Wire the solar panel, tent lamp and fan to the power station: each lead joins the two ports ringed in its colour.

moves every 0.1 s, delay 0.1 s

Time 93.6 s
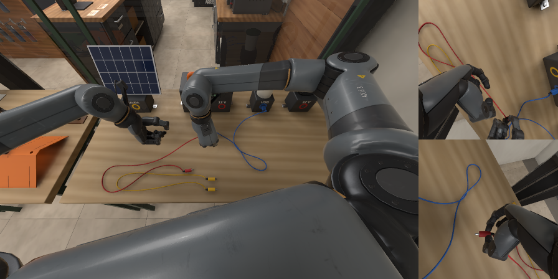C558 R499619328479589541542546422000t516534608i525556609m506545564r486543557e578551324 L464607324586546519544412516011t517473608i526434609m506456575r487460567e376554253 E486558

R518508524506485508500 L531516513493491493500
R518509526506485509500 L532517514493491493500
R518510528506485509500 L532518515493491493500
R518511528506485508500 L530518515493491493500
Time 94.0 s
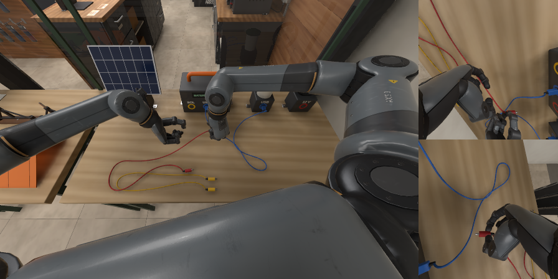C558 R506623339458581541551559437000t516534608i525556609m506545564r486543557e592550317 L478614330588540526531410531011t517473608i526434609m506456575r487460567e383563264 E486558

R517511527506486508500 L527516514494492494500
R516511526505487508500t502509496i499492495 L523514512494493495500
R513509521504489506500 L518510510496494496500
R509506515503492504500 L513508507497496497500e509506508
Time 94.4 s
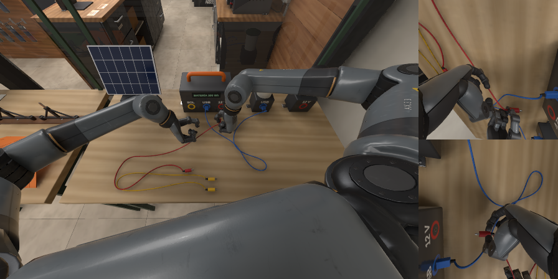C558 R513628350440571536555570454000t516534608i525556609m506545564r486543557e600550310 L490621337588535533518412543011t517473608i526434609m506456575r487460567e391571272 E486558

R504503507502496502500t502508496i499492496 L507504503499498498500e504502504
R501500502501499501500
hold
L499500500
